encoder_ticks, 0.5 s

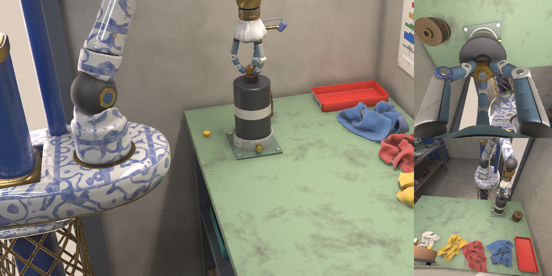R joints -36 25 -18 93 9 63 143, 501 185 253, 1 1 -100, -61 -79 -1, 27, tips 0 -22 147, 18 10 146, -19 11 147. Torso joints 586. Base. Camera 115 -1350 926, 14 86 -49, 98 -19 -7
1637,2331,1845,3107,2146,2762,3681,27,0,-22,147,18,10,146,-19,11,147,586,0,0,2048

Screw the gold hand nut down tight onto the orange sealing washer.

1610,2334,1811,3106,2161,2766,3847,37,0,-29,147,24,14,146,-26,14,146,586,0,0,2048
